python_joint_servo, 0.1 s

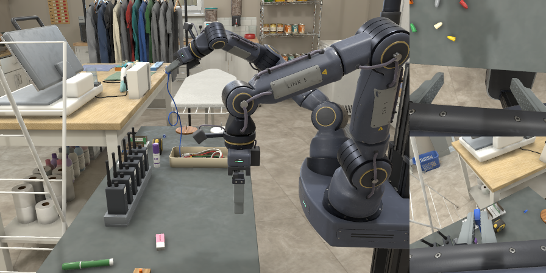R joints 27 46 87 79 -113 88 65, 640 -235 1187, 77 -33 -54, -40 -91 -2, 9. L joints 10 6 -7 98 -20 72 -11, 388 377 1005, 0 0 -100, 0 -100 0, 110. Torso joints 463. Base. Camera 391 1159 1426, 9 -94 -34, -100 -8 -2
right.servo_j([0.467, 0.805, 1.513, 1.378, -1.968, 1.534, 1.131])
right.gripper.move(0.009)
left.servo_j([0.166, 0.105, -0.116, 1.706, -0.341, 1.249, -0.186])
left.gripper.move(0.110)
torso.move(0.463)
base.move(0.000, 0.000, 0.000)

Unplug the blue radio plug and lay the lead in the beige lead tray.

right.servo_j([0.572, 0.834, 1.531, 1.594, -1.982, 1.502, 1.217])
right.gripper.move(0.000)
left.servo_j([0.166, 0.104, -0.116, 1.706, -0.342, 1.251, -0.185])
